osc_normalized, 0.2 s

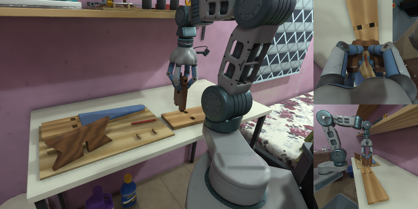R 276 -332 168, 0 1 -100, 23 97 1, 23, tips 0 -21 156, 21 0 157, 0 21 157, -21 0 156. Base. Camera 173 399 447, 24 -86 -45, -96 -29 3

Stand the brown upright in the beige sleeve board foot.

[-0.207, -0.128, -0.080, 0.020, 0.005, 0.187, 0.90, 0.000, 0.000, 0.000, 0.000, 0.000, 0.000, 0.000, 0.000, 0.000, 0.000, 0.000, 0.000, 0.000, 0.000, 0.000]
